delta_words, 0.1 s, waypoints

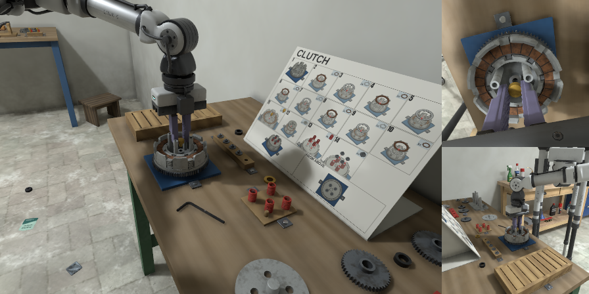R -81 309 560, 0 100 0, 87 0 49, 16. Base. Camera 392, 3 51 86, 100 -5 0

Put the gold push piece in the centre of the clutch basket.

R down 4 cw 1 close 16
